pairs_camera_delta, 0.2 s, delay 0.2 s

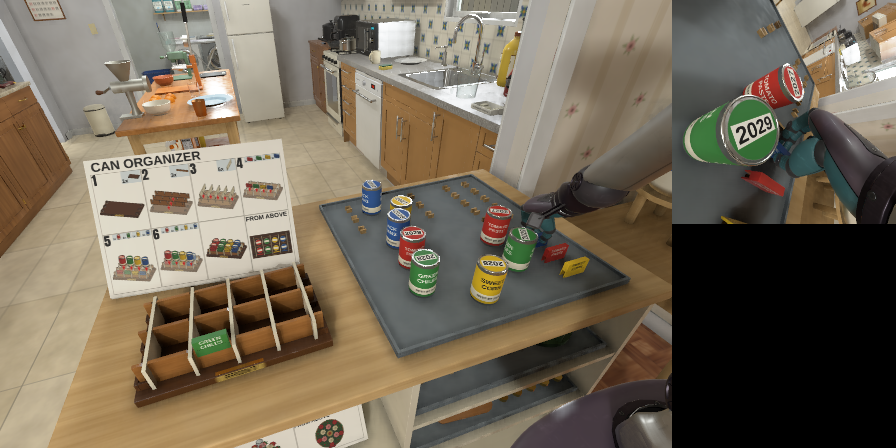R 473 27 774, 37 70 61, -30 -53 79, 7, tips 15 35 124, 24 57 126, 6 57 125, -10 40 65, -21 39 59. Base. Camera 528, -5 -82 -57

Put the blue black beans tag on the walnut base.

position x=-2 y=-27 z=-19 grip=-7 thumb thumb_x=+1 thumb_y=+9 thumb_z=-3 index index_x=-1 index_y=-5 index_z=-2 middle middle_x=-1 middle_y=-3 middle_z=-2 ring ring_x=+0 ring_y=+0 ring_z=-4 little little_x=+1 little_y=+1 little_z=-4 | base forward=+0 left=+0 turn_left=+0.0
